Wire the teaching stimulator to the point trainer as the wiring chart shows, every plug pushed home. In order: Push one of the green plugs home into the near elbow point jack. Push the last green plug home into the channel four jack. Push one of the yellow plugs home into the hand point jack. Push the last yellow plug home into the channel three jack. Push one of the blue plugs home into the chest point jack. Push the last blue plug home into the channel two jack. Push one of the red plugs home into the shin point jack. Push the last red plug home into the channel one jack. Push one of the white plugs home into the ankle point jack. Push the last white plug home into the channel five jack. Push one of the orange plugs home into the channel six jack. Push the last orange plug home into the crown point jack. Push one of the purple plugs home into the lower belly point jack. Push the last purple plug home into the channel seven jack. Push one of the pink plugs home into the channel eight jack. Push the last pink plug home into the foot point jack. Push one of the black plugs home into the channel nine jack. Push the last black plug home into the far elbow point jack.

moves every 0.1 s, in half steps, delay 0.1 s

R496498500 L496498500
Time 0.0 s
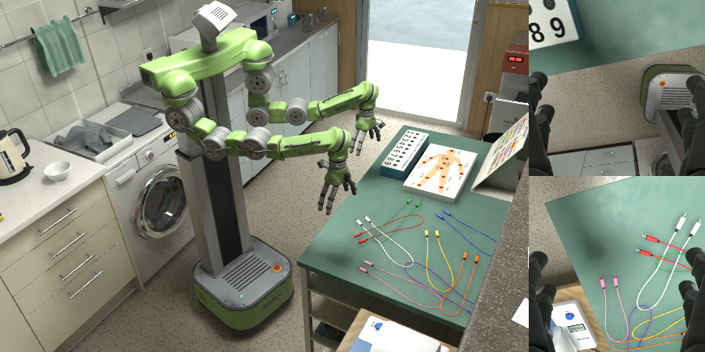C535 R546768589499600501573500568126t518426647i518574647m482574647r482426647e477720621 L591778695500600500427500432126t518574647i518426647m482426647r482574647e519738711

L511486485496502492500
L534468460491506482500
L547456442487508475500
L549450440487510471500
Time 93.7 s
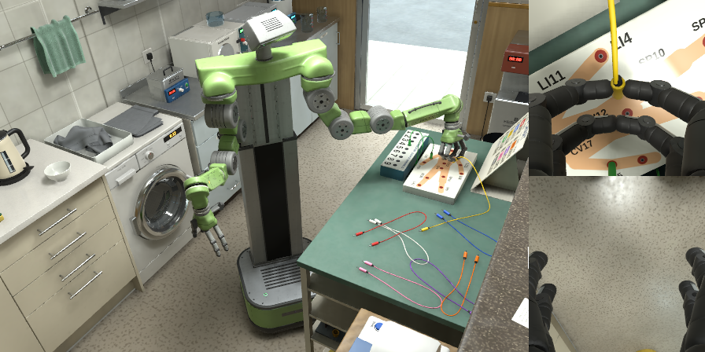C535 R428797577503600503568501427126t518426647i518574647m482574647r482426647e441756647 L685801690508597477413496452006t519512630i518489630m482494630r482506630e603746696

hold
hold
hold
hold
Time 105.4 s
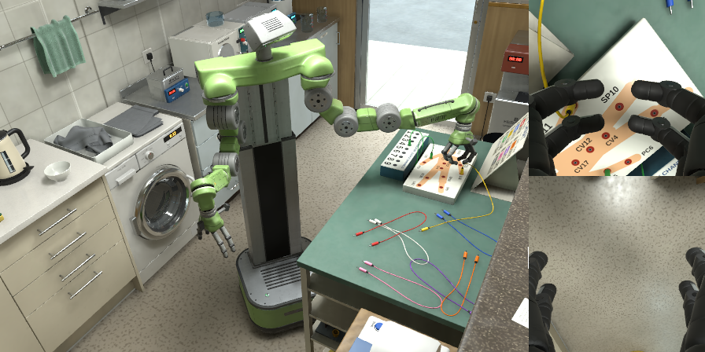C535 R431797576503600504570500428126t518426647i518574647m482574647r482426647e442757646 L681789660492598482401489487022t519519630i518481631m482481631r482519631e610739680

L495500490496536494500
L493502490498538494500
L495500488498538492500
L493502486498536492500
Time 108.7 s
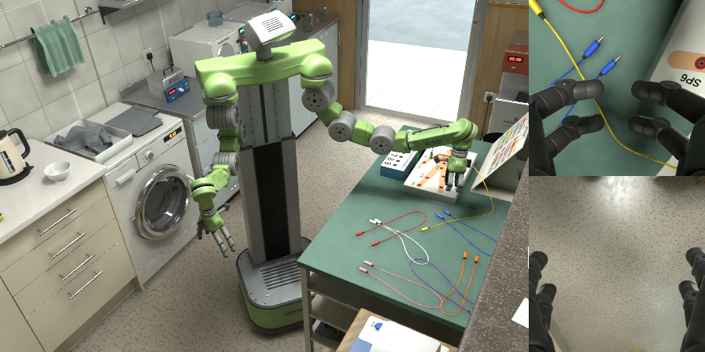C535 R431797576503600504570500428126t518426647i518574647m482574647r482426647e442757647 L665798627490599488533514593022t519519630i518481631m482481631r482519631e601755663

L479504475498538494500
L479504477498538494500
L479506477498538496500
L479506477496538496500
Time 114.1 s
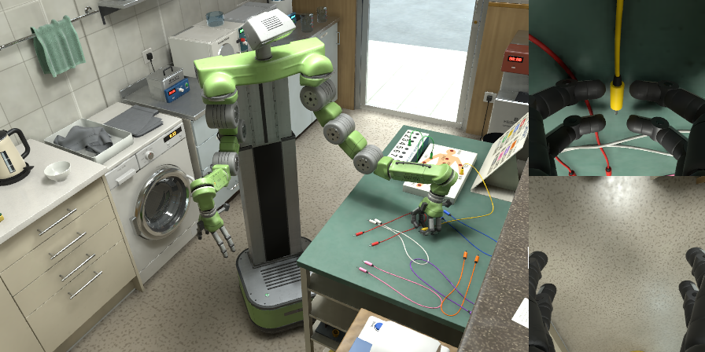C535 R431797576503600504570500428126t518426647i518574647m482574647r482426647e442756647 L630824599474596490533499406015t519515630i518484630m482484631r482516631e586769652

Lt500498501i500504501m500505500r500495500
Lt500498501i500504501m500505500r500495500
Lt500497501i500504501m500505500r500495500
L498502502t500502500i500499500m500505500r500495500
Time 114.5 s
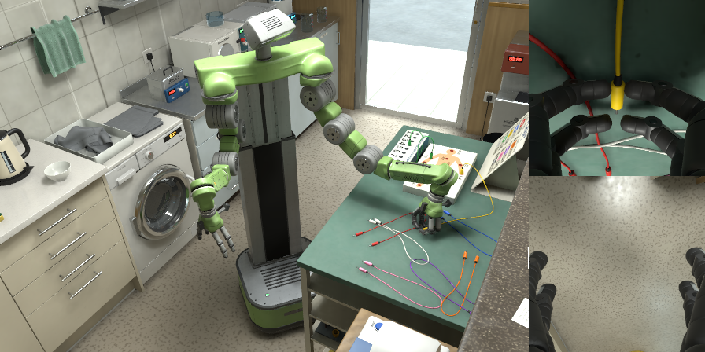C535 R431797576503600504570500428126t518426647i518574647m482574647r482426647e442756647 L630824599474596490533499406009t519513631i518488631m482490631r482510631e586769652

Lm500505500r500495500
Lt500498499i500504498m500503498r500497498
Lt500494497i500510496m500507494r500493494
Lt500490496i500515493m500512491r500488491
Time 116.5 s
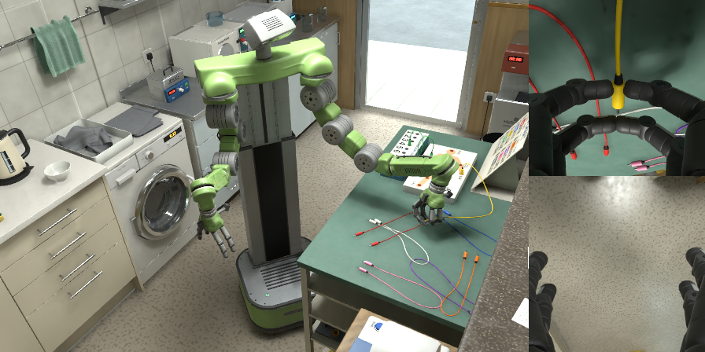C535 R431797576503600504570500428126t518426647i518574647m482574647r482426647e442756647 L631813599478597488541498409006t519512630i518490630m482494630r482506629e584769653

L510500500497466488500
L514500501497464488500
L518500501495464488500t500495498i500508496m500506497r500494497
L520502503495466490500t500494497i500509495m500507496r500493496
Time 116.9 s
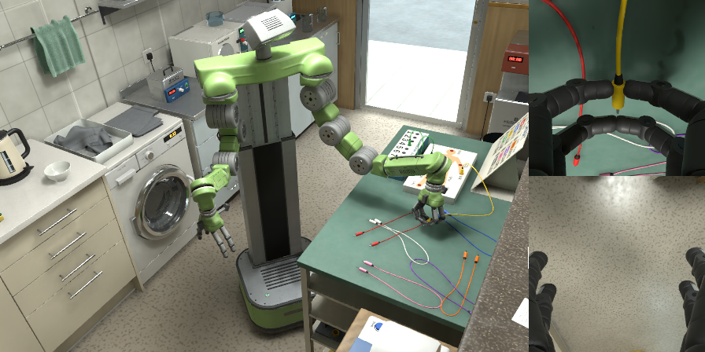C535 R431797576503600504570500428126t518426647i518574647m482574647r482426647e442756647 L634814599492598482563491423006t519512630i518490630m482494630r482506629e581773656

L524500505494466492500
L526500505492464492500
L530502505492464492500
L532502506492464492500
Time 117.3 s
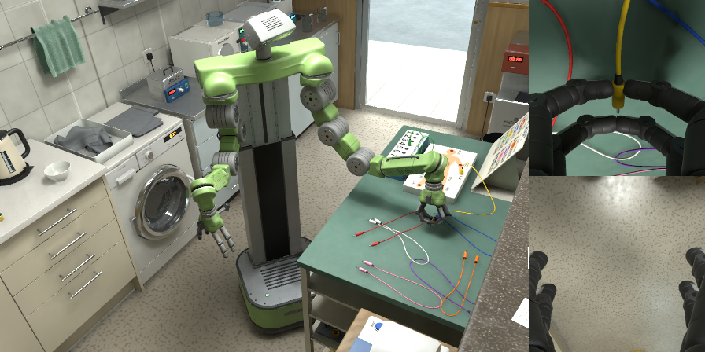C535 R431797576503600504570500428126t518426647i518574647m482574647r482426647e442756647 L640814599504597476581483443006t519512630i518490630m482494630r482506629e579775659

L532502508492466494500t499494496m500508495r500492495
L534500508492466496500t499493496i500511494m500509495r500491495
L536500508492464496500i500510494m500508495r500492495
L538500510492464496500t500496498i500507496m500505497r500495497
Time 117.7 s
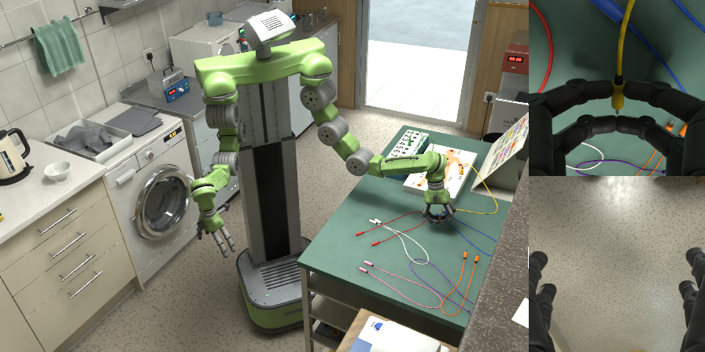C535 R431797576503600504570500428126t518426647i518574647m482574647r482426647e442756647 L649815600514595473592478468006t518512630i518490630m482494630r482506629e579776660

L540500510492464498500t501495497i500508495m500506496r500494496
L540502510492464500500t501495498i500507496m500506497r500495497
L540502510492464500500t500494497i500509495m500507496r500493496
L539502512492464502500i500510495m500508496
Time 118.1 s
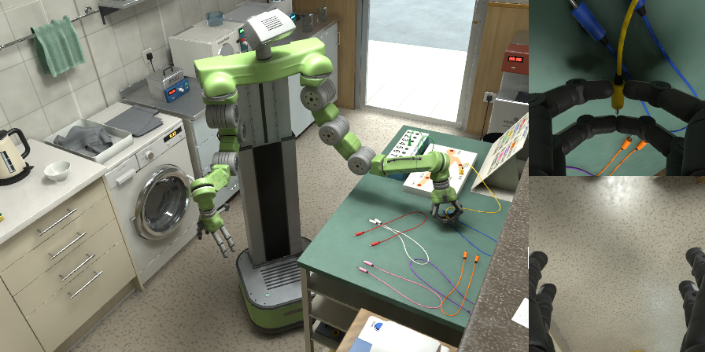C535 R431797576503600504570500428126t518426647i518574647m482574647r482426647e442756647 L658816602522594473597476496006t519512631i518490630m482494630r482506629e582775660

L539500512492464504500i500509495m500507496
L539502512494464504500t500496497i500507496m500505497r500495497
L539502512494464504500
L537502512494464506500t500495497i500508495m500506496r500494496
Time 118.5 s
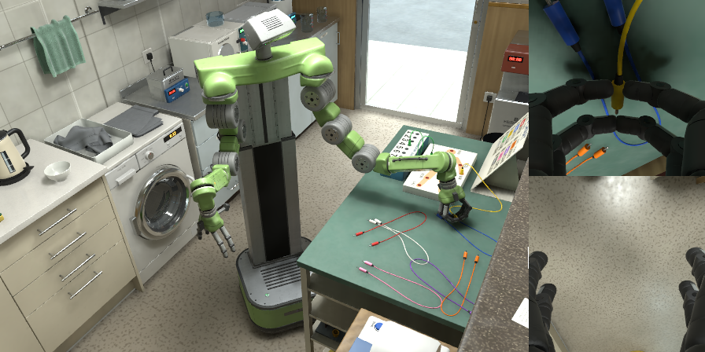C535 R431797576503600504570500428126t518426647i518574647m482574647r482426647e442756647 L667817604526593475595480524006t518512630i518490631m482494630r482506629e587771660

L535500512494466506500t500494496i500510494m500508495r500492495
L533502512494466506500t500492496i500511493m500509494r500491494
L531504512496464508500t500494497i500509495m500507496r500493496
L529502511496464508500t500495498i500508496m500506497r500494497
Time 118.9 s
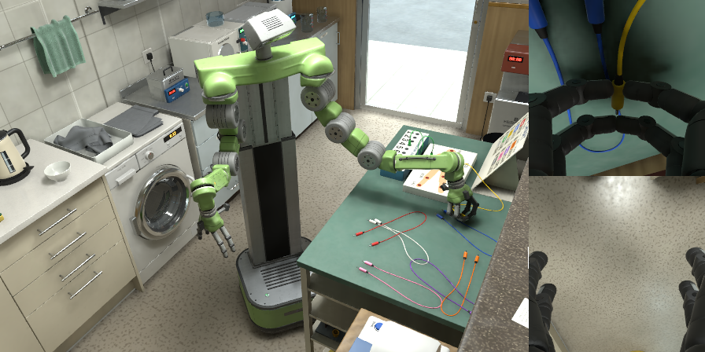C535 R431797576503600504570500428126t518426647i518574647m482574647r482426647e442756647 L677818607527594478584487552006t518511630i518490630m482494629r482506629e593766658

L527502511496464508500t500494497i500510495m500508496r500492496
L524504509496466508500i500511494m500508495r500492495
L522502509498466508500i500510494
L518502509498464510500
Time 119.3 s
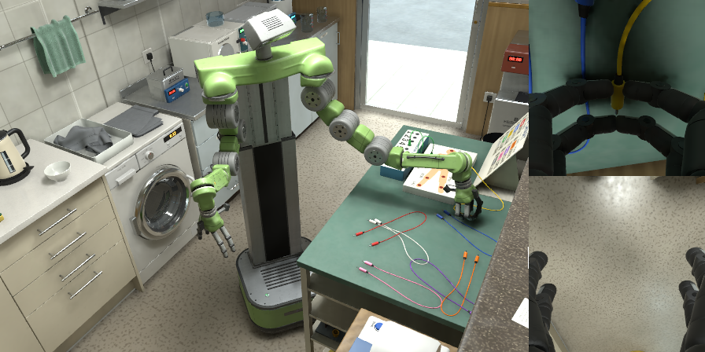C535 R431797576503600504570500428126t518426647i518574647m482574647r482426647e442756647 L682819608527595482570494571006t518512630i518490631m482494630r482506629e598760656

L513504511498464510500i500509495m500507496r500493496
L510504508498466508500t500495497i500508495m500506496r500494496
L506506508498472508500t500496498i500507496m500505497r500495497
L504508504500484504500
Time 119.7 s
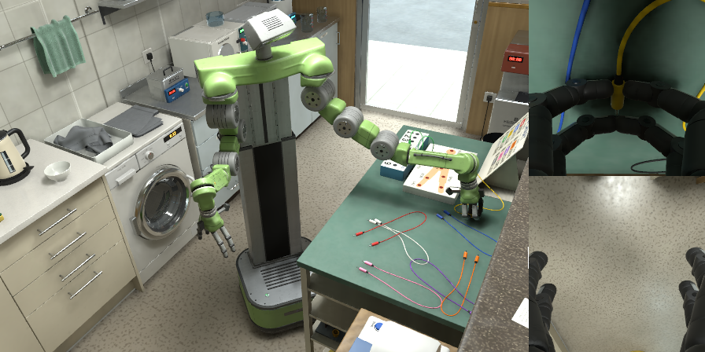C535 R431797576503600504570500428126t518426647i518574647m482574647r482426647e442756647 L685821610523596487549499587006t518512630i518490631m482494630r482506629e603753654

L500512502
L498512500
L496510502t500497498i500505497m500503498r500497498
L496504502t500499500i500501500m500501500r500499500
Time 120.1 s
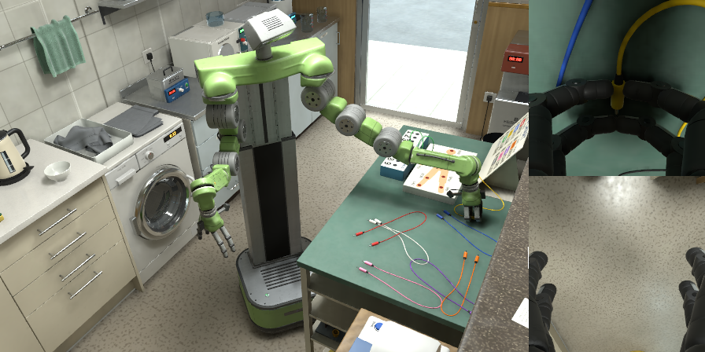C535 R431797576503600504570500428126t518426647i518574647m482574647r482426647e442756647 L686824610523597489545500589006t518512630i518490630m482494630r482506629e604751654

Lt500501500i500499500m500499500r500501500
Lt500502500i500499500m500499500r500501500
Lt500503500i500498500m500498499r500502499
Lt500503501i500497501m500497500r500503500
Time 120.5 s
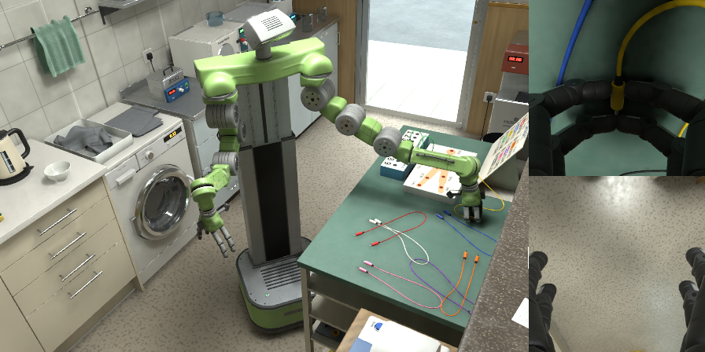C535 R431797576503600504570500428126t518426647i518574647m482574647r482426647e442756647 L686824610523597489545500589009t518513630i518488630m482492630r482507630e604751653

Lt500507502i500492501m500491500r500509500
Lt500509502i500490501m500490501r500510501
Lt500510502i500490501
Li500492501r500505501
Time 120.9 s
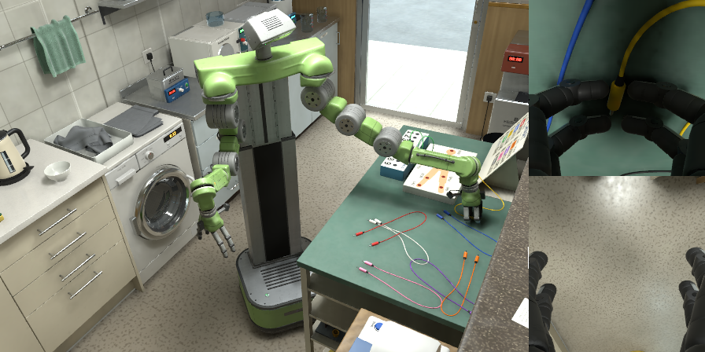C535 R431797576503600504570500428126t518426647i518574647m482574647r482426647e442756647 L686824610523597489545500589021t518519630i518482630m482484630r482516630e604751653

Lm500498500
hold
L498502502498500496500i500497502
L498502502493498484500t500498501i500500501
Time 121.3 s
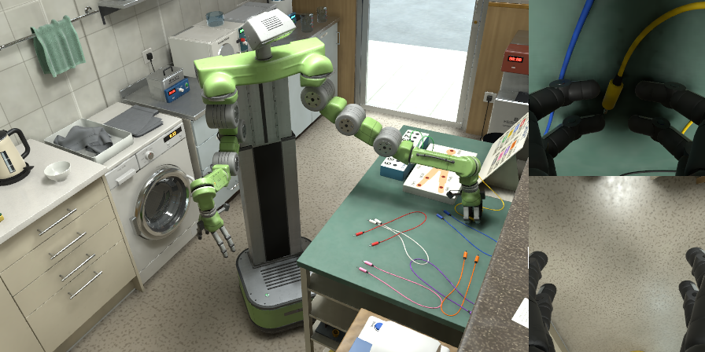C535 R431797576503600504570500428126t518426647i518574647m482574647r482426647e442756647 L686824610523597489545500589029t518523630i518477630m482481630r482519631e604752654

L496500504487494471500t500496500i500502500m500503499r500497499
L494500504486494467500t500493498i500507498m500507497r500492497
L494500504486494465500t500491496i500512495m500512494r500488494
L494498504486494465500
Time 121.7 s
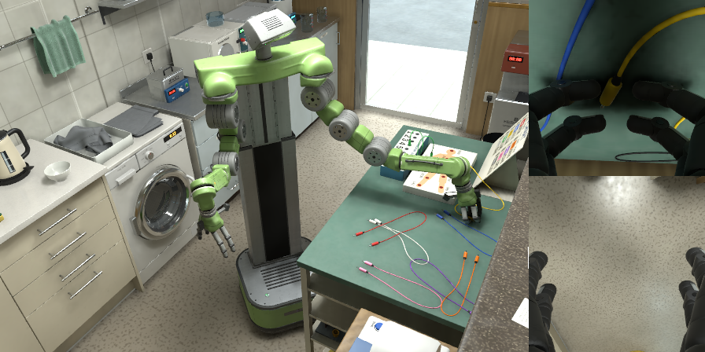C535 R431797576503600504570500428126t518426647i518574647m482574647r482426647e442756647 L686823610542589482541499591020t518518629i518481629m482485629r482514629e590769660

L494496502486494467500t500496500i500505499m500503499r500497499
L494494502486494467500t500500502i500498503m500498503r500502503
L494496502486494469500t500503503i500493504m500493505r500507505
L494498502491496482500i500494503
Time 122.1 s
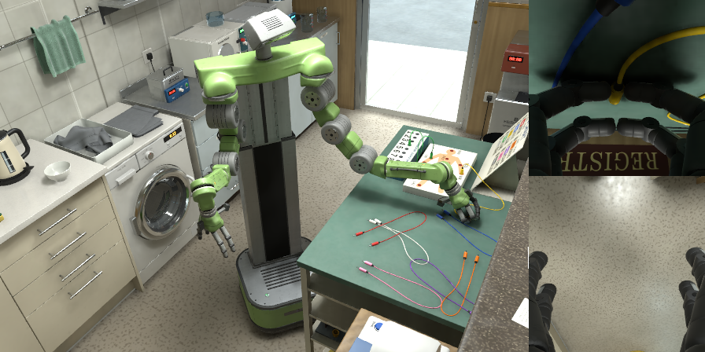C535 R431797576503600504570500428126t518426647i518574647m482574647r482426647e442756647 L686822610563574476537500593010t518513628i518486628m482490627r482510628e579779665

Lt500505502i500496502m500492502r500508502
L498502502m500495501
hold
hold
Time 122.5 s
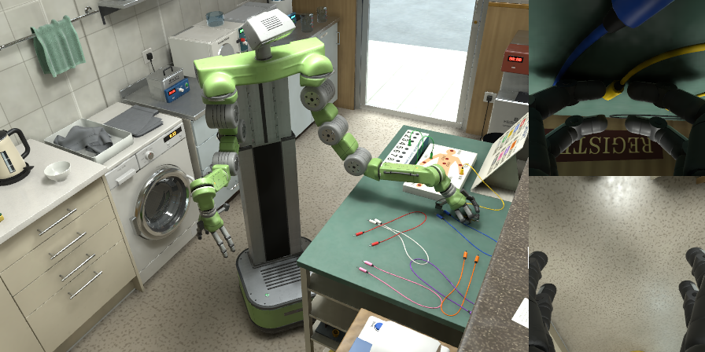C535 R431797576503600504570500428126t518426647i518574647m482574647r482426647e442756647 L686821610567570474536500593018t518517629i518483629m482483630r482518630e578780666

L500502500500514500500
L502502500500526500500
L504502500500530500500
L504502498500528500500
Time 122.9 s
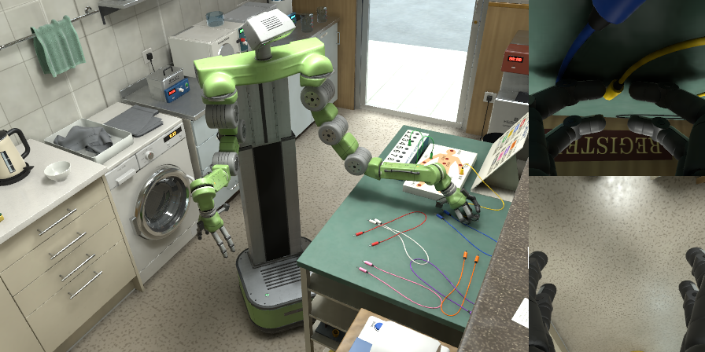C535 R431798576503600504570500428126t518426647i518574647m482574647r482426647e442756647 L686821610563570467547500588019t518517630i518482629m482482630r482519631e579780667

L502502500500518498500
hold
L498504502500502500500
Lt500496500i500503500m500507499r500492499
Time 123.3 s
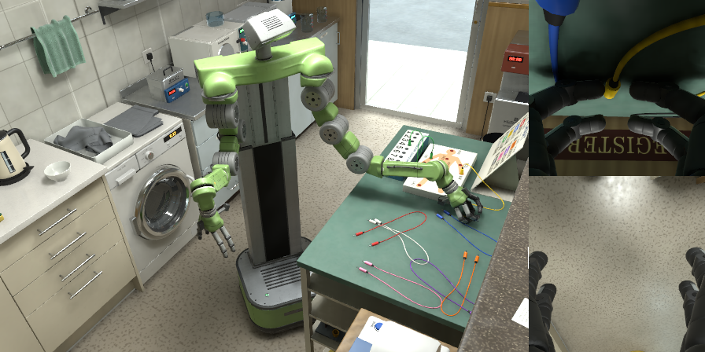C535 R431797576503600504570500428126t518426647i518574647m482574647r482426647e442756647 L687821609560570460556500583020t518518630i518482630m482482630r482519631e580779668

Lt500493499i500507498m500512497r500488497
Lt500490497i500512495m500516494r500484494
Lt500490495i500514493m500515492r500485492
L498500502t500493496m500510494
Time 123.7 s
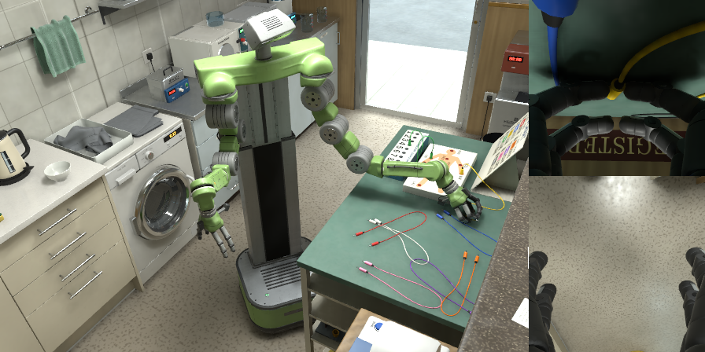C535 R431797576503600504570500428126t518426647i518574647m482574647r482426647e442756647 L687821609559570460556500583007t518511628i518487628m482494627r482506627e580779668

L496492502t500493497i500512494m500509495r500491495
L496484502t500493497i500513494m500510495r500490495
L498474500t500495499i500509496m500506498r500494498
L500468502498500500500t500498500i500505498m500502500r500497500
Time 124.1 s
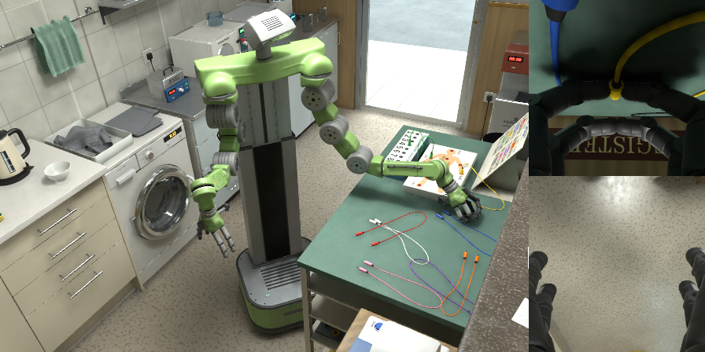C535 R431797576503600504570500428126t518426647i518574647m482574647r482426647e442756647 L687820609559570460556500583007t518510629i518487629m482494628r482506628e580779668

L497462512494496506500t500498499
L495460528487490513500
L494454548483488519500t500495498i500508497m500505498r500495498
L491448566481486523500t500494498i500509496m500506497r500493497
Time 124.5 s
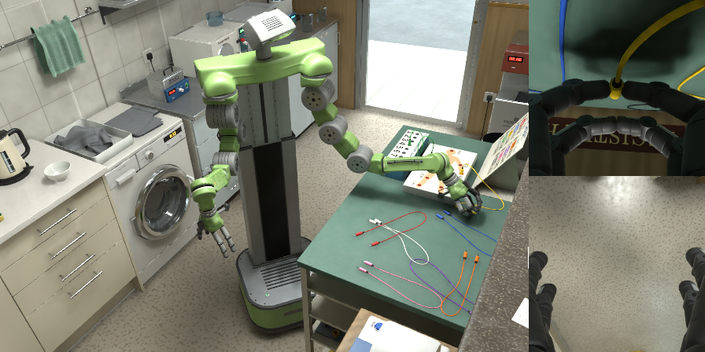C535 R431797576503600504570500428126t518426647i518574647m482574647r482426647e442756647 L686810615556572458550512586007t518510629i518487630m482494629r482506629e581779671

L488442580481486525500t500493497i500511495m500508496r500492496
L486442589483486525500t500493496i500513493m500509495r500491495
L485442591483486523500t500492495i500514491m500511493r500490493
L483444591483484525500t500491494i500516490m500512492r500488492
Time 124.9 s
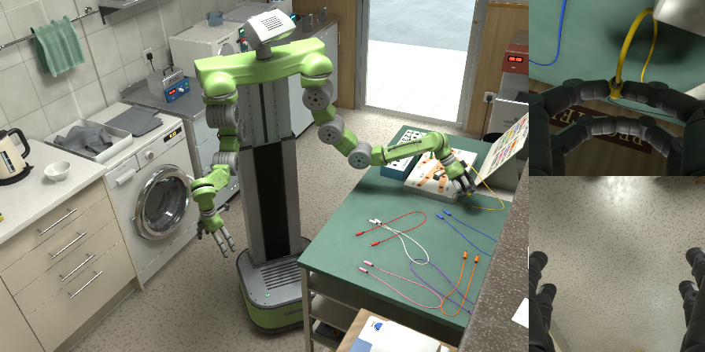C535 R431797576503600504570500428126t518426647i518574647m482574647r482426647e442756647 L683800631548574454538529588006t518510630i518487630m482494629r482506629e582778679

L486448589485484527500
L486454583485484527500t500490495m500512493r500488493
L489466566483482529500
L494478544485484527500
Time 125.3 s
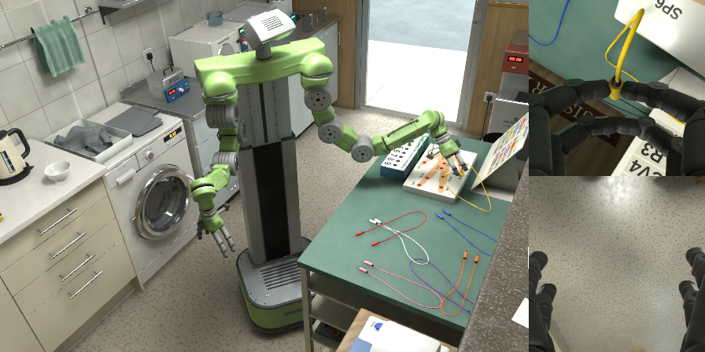C535 R431797576503600504570500428126t518426647i518574647m482574647r482426647e442756647 L680789649540577450520546587006t518509630i518487630m482495628r482505629e586774686

L497488524491490518500
Lt501492495i500515491m500510494r500490494
Lt501495497i500510494m500506497r500494497
Lt500496498i500509495m500504498r500495498
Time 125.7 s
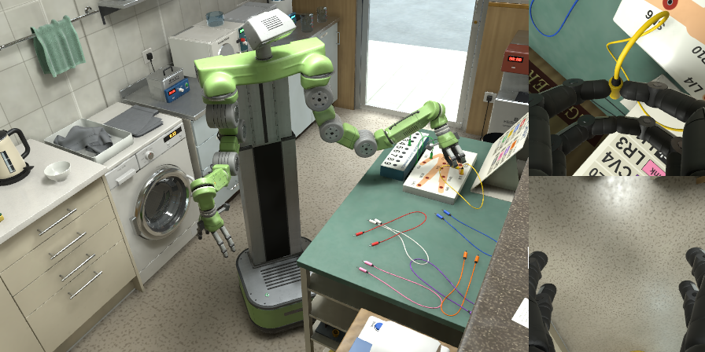C535 R431797576503600504570500428126t518426647i518574647m482574647r482426647e442756647 L680788653535578448509552585006t519509631i518487630m482495628r482506629e588772687

hold
hold
hold
B498501500
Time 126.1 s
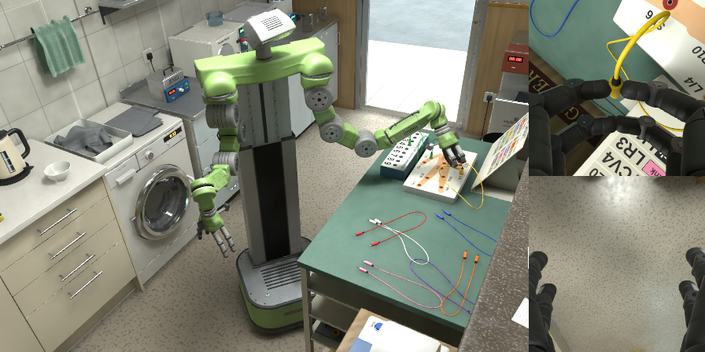C535 R431797576503600504570500428126t518426647i518574647m482574647r482426647e442756647 L680788653535578448509552585006t518510631i518487630m482494629r482506630e588772687

B490504500
B479508500
B468513499
B458517499
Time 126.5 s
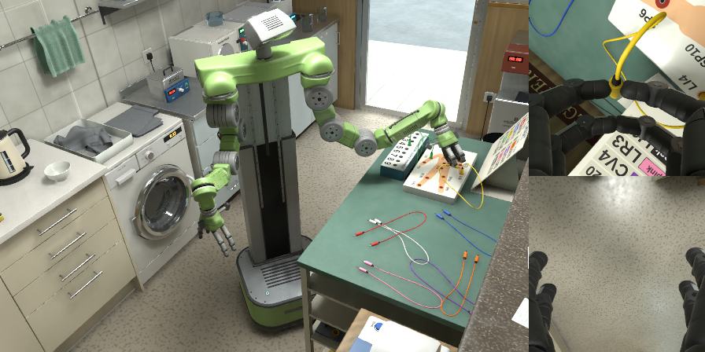C535 R431798581503600504570501428126t518426647i518574647m482574647r482426647e443756656 L680788658535578449509552585006t518510631i518487630m482494629r482506630e589772696

B450521499
B444523499
B442523498
B442523498
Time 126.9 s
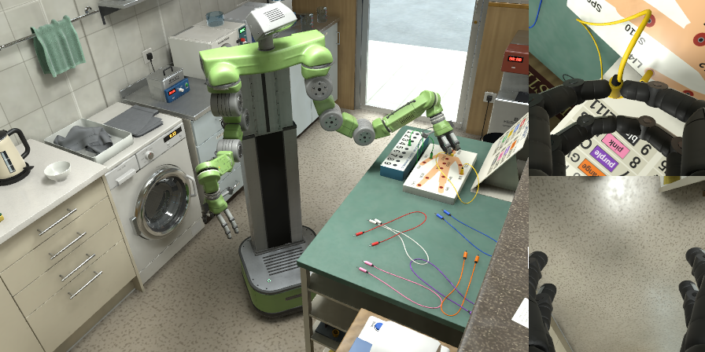C535 R434797611503600503569500428126t518426647i518574647m482574647r482426647e446756682 L684788687534578448509553585006t518510631i518487630m482494629r482506630e592772721

B445523499
B449521499
B456517499
B465514499
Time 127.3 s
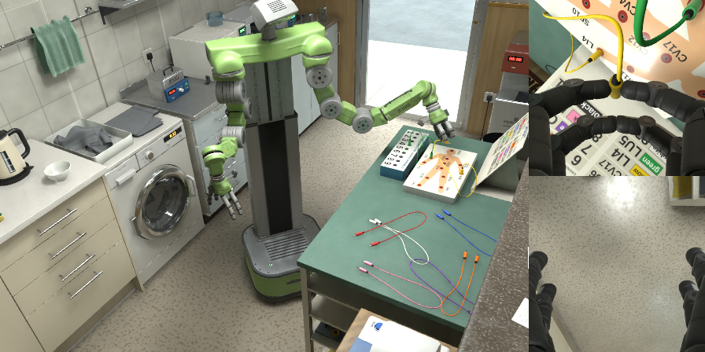C535 R437797633503600503569500428126t518426647i518574647m482574647r482426647e448756706 L686788708534578448510553585006t518510631i518487630m482494629r482506630e595772745

B476510499
B487505500
hold
hold
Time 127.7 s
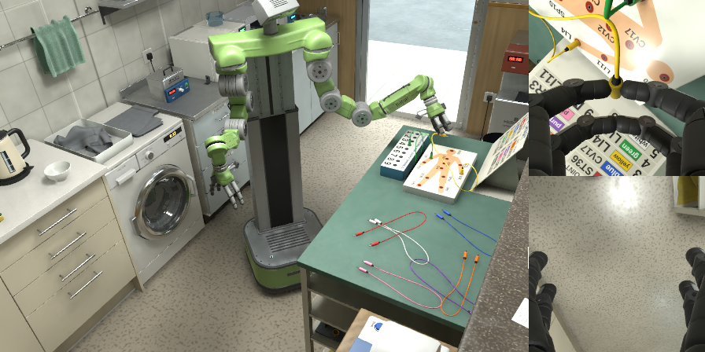C535 R438797643503600503569500428126t518426647i518574647m482574647r482426647e449757713 L687788718534578447510553584006t518510631i518488630m482494629r482506630e596772752

hold
hold
hold
hold
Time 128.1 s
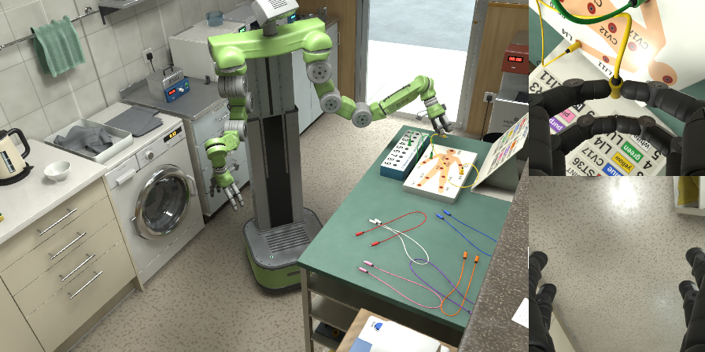C535 R438797642503600504569501428126t518426647i518574647m482574647r482426647e449756713 L687788717534578448510552585006t518510631i518488630m482494629r482506630e596772752

hold
hold
hold
L496486504498496506500
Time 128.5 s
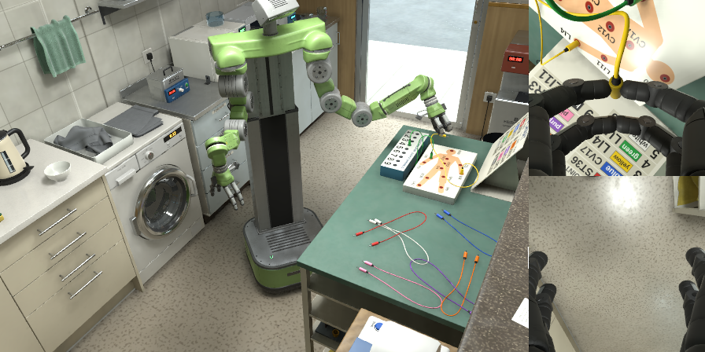C535 R438797642503600503569500428126t518426647i518574647m482574647r482426647e449756713 L687788717534578448510552585006t518510631i518488630m482494629r482506630e596772752

L494474510493492514500
L489474513491486520500
L485480515489484525500
L481486517489482529500t500495497m500506497r500494497
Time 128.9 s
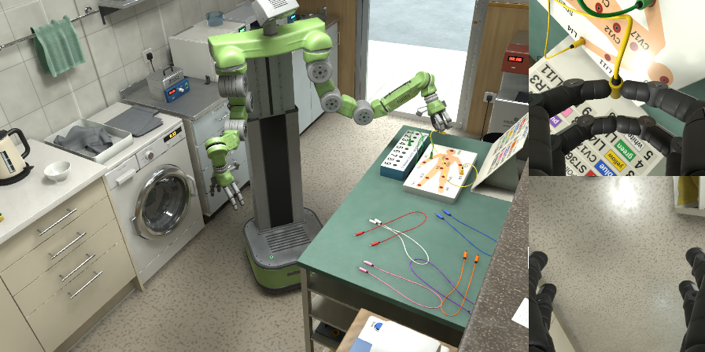C535 R438797642503600503569500428126t518426647i518574647m482574647r482426647e449756713 L686784719529579446497557582006t518510631i518488630m482494629r482506630e599768753

L479488521489482529500m500505498r500495497
L477492523489482529500
L475494523491482530500m500506497r500494497
L471498525493482530500
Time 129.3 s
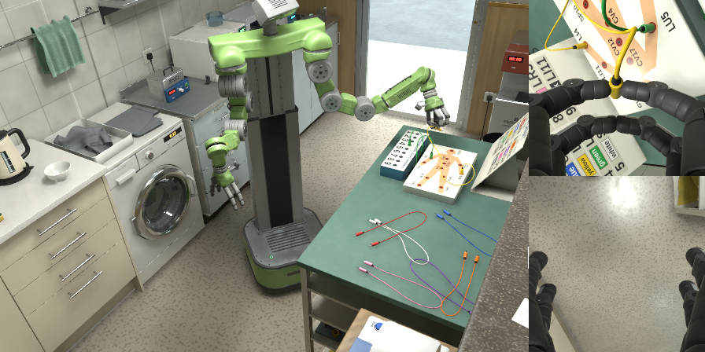C535 R438797642503600504569501428126t518426647i518574647m482574647r482426647e449756713 L681782723519580443472560575006t518510631i518488630m482494629r482506630e599764756

L469500526493482530500
L469502528493482530500t500494496i500511493m500507496r500493495
L469504526495482530500t500493496i500512493m500509495r500491495
L469508526494482532500t500494496i500511493m500507496r500493495
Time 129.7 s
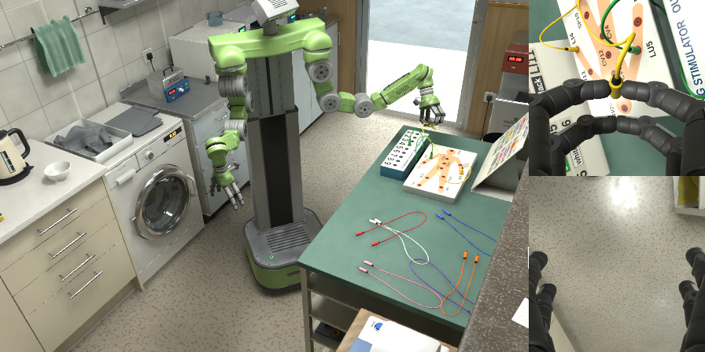C535 R438797642503600504569500428126t518426647i518574647m482574647r482426647e449756713 L675783729510580441449555566006t518510631i518488630m482494629r482506629e598761759

L467510526496482532500t500495497i500509495m500505497r500494497
L469512526497482530500t500496497r500495497
L469516526497482530500
L469518524498484532500
